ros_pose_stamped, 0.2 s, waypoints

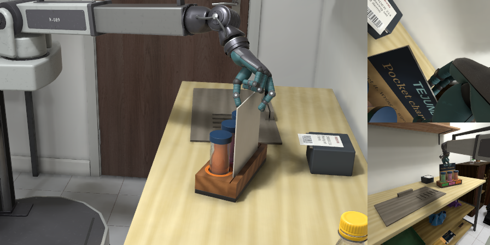R 764 -533 210, -20 -45 -87, 92 -39 -1, 45, tips 15 17 122, 24 77 123, 6 78 123, -9 32 78, -18 32 70. Base. Camera 605 -1795 668, 0 93 -38, 100 1 2
pose: {position: {x: 0.7643, y: -0.5334, z: 0.2097}, orientation: {x: 0.806, y: 0.533, z: -0.215, w: 0.138}}
gripper: {position: 0.0451}
thumb: {thumb_x: 0.0149, thumb_y: 0.0175, thumb_z: 0.1217}
index: {index_x: 0.0236, index_y: 0.0775, index_z: 0.1227}
middle: {middle_x: 0.0061, middle_y: 0.0777, middle_z: 0.1227}
ring: {ring_x: -0.0085, ring_y: 0.0316, ring_z: 0.0784}
little: {little_x: -0.0184, little_y: 0.0320, little_z: 0.0702}
base: {forward: 0.0000, left: 0.0000, turn_left: 0.000}

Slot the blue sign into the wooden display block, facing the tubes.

pose: {position: {x: 0.7639, y: -0.5338, z: 0.2194}, orientation: {x: 0.806, y: 0.533, z: -0.215, w: 0.138}}
gripper: {position: 0.0448}
thumb: {thumb_x: 0.0148, thumb_y: 0.0176, thumb_z: 0.1217}
index: {index_x: 0.0235, index_y: 0.0774, index_z: 0.1225}
middle: {middle_x: 0.0062, middle_y: 0.0772, middle_z: 0.1226}
ring: {ring_x: -0.0086, ring_y: 0.0315, ring_z: 0.0782}
little: {little_x: -0.0179, little_y: 0.0317, little_z: 0.0702}
